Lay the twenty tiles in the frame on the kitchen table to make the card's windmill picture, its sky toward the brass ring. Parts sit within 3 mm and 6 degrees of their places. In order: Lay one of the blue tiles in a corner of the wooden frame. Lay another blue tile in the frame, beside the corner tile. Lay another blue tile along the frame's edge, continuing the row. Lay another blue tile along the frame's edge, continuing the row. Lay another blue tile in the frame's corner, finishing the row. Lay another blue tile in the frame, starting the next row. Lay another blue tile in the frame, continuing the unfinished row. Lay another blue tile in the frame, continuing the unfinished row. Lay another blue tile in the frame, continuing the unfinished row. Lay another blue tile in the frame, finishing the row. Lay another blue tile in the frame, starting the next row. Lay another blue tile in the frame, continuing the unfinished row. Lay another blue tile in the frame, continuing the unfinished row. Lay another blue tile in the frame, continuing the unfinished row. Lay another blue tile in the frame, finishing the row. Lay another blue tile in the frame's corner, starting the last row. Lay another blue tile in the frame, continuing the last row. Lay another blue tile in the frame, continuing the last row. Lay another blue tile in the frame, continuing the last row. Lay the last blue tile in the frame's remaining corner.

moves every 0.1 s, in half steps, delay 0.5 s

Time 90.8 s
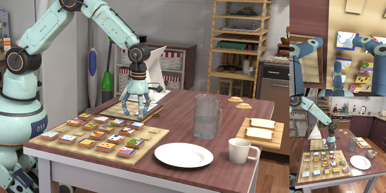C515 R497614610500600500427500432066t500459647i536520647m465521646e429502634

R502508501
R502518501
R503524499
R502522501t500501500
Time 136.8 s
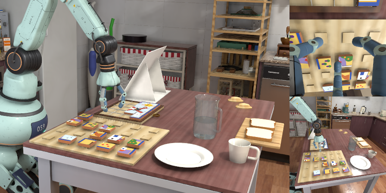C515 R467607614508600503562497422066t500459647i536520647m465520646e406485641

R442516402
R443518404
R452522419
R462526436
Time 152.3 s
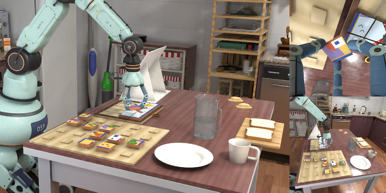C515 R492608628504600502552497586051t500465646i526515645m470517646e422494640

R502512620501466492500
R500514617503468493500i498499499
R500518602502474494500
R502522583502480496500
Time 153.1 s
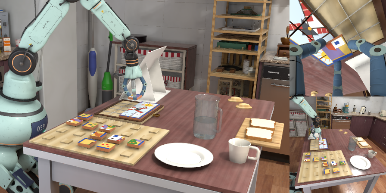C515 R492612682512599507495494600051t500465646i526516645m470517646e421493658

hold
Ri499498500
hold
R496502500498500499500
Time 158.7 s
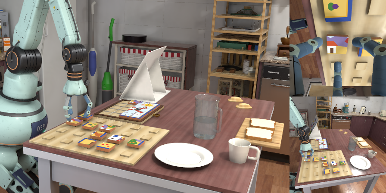C515 R433617610500600500561500421066t500459646i535520647m464520646e397481641

R500504500t500511500i491495500m510495500
Rt500502500i498499500m502499500
Rt500504499i494496498m505497498
Ri493495497m504497498
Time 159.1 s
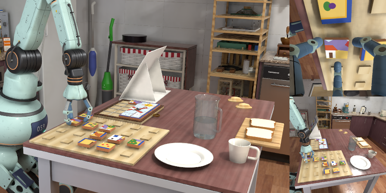C515 R433622610500600500558500419066t500459646i535520647m464520646e401483638

Rt500507499i492494498m506496499
R500498500m506497499
R500488500
R501476503500502500500i493494498m505498499
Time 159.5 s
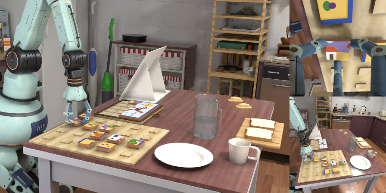C515 R433622610500600500558500419054t500464647i530518647m471517646e402484637

R510464513500506500500
R522458529500512500500
R541458552500524500500
R556464573499536502500
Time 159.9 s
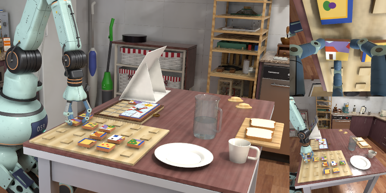C515 R433622609500600500558500419052t500464647i529518646m472516646e402484637

R564474585500546500500
R567482589503554499500
R570488590503558497500
R570492592503558497500
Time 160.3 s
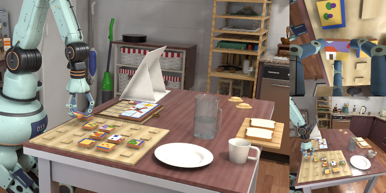C515 R437614614500600500552500415052t500465647i529518646m472516646e396481642

R569496594506558496500
R571500595509560493500t500506498i494493498
R571506593510560491500
R570510592512560492500
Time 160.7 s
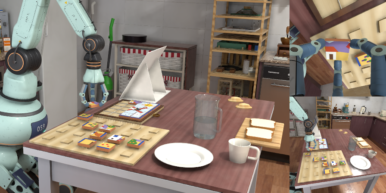C515 R451608633500600500518500402052t500465647i529518646m472516646e395480647

R568514592513560495500
R567518589513558495500
R556524573511550494500
R543526557511542494500
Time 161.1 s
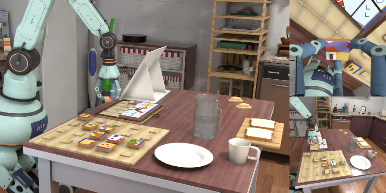C515 R466607654504600503473504404052t500465647i529517646m472516646e402483649

R526526535509528495500
R514524519505516498500
R506514507503508499500
hold
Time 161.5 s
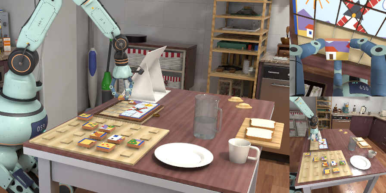C515 R481611674510599508435512425052t500464646i530517646m473516646e412487654

hold
R502502496503498497500
R505506493505498498500
R504510495503498499500
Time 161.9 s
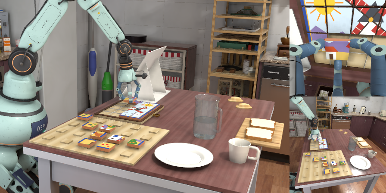C515 R486616681514599510422517439052t500464646i530517646m473516646e419491658

R502512501
R499514502
R498516499
R498514499
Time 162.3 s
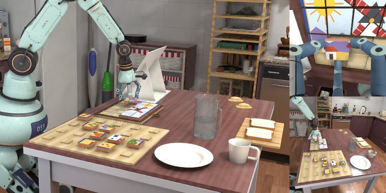C515 R487616680515598512423519439052t500464646i530517646m473516646e419492657

R500508500
R500506500
R498504499
hold
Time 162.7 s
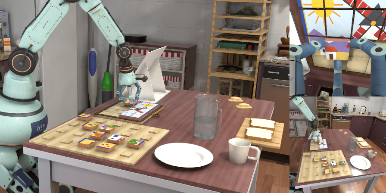C515 R487619680515598513423520439052t500464646i530517646m473516646e421493657

hold
R497500501
R495500502t500505499i495495498m503498499
R497500501500498500500t500502500i498498500m501499500
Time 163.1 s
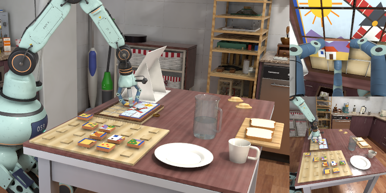C515 R487621680515598513423520439052t500464646i530517646m473516646e423494657

R497500501500496500500t500499500i501501500m499501500
R497500501500496500500t500497500i503502500m497502500
Rt500495500i504503500m495503500
R500500500500498500500i505503500m493504501
R500500500t500498500i503502500m495503500
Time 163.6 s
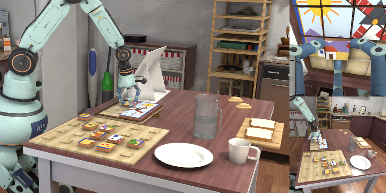C515 R486621680515598513423520439052t500464646i530517646m473516646e422494657

hold
Rm498501500
R500498500
R500488500
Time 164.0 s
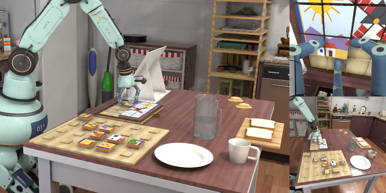C515 R486621680515598513425520437059t500461647i533519647m470518646e422494657

R500476496
R498466480
R497460455499500502500
R497460420496502505500
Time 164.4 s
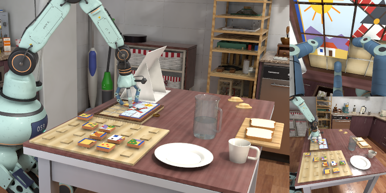C515 R486621680515598513425520437066t500458647i535520647m465520646e422494657

R496468396495502507500
R495478383495500507500
R495484378492500508500
R494490376492502510500
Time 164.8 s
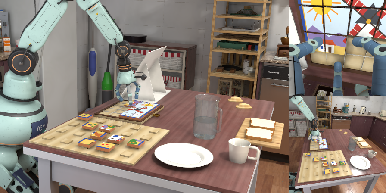C515 R485615677515598513425520437066t500458647i535520647m465521646e419491656

R493494373492502510500
R495498374492502510500
R495500374492502508500
R495502372491500507500
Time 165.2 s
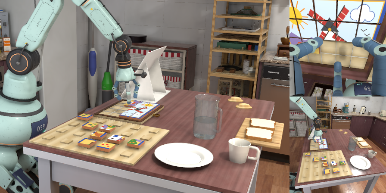C515 R484609654511599510424515436066t500458647i535521647m465521646e414488649

R494504376493500506500
R494506376494502504500
R493510373
R494514376497502503500
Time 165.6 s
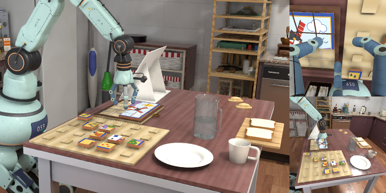C515 R483607626504600505423506437066t500458647i535521647m465521646e415490642

R493518378
R495524394
R496526416
R497526446
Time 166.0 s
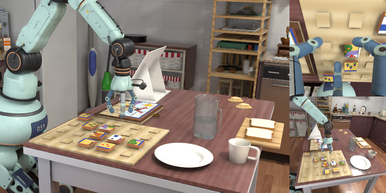C515 R482608598501600501422501437066t500458647i535521647m465521646e419494632

R497524471
R500514489
hold
R500500500
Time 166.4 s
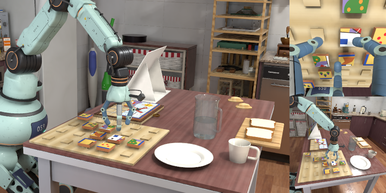C515 R480613573499600501422500438066t500458647i535521647m465521646e423502620

hold
hold
R500508500
R499518502
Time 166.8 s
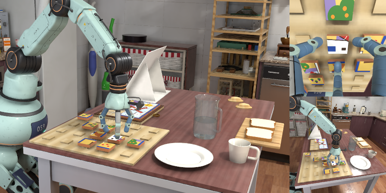C515 R480616567499600500422500438066t500458647i535521647m465521646e425507615

R499522502
R500522500t500501500
R500518500t500504499i495497499m505497499
R500512500t500505500i496498500m504498500
Rt500506500i496498500m504497500
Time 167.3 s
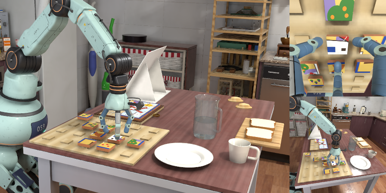C515 R480618567500600500422500438066t500458647i535521647m465521646e425507615

Rt500504499i496497499m504497499
Rt500506498i492495498m508495498
hold
Rt500506499
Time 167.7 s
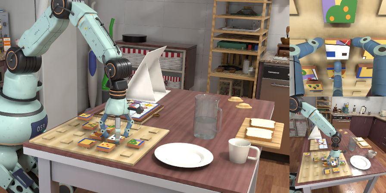C515 R480622567500600500422500438062t500461646i533519646m467519646e426509614

R500498500
R500488500i493495498
R498476504
R500462522501494498500
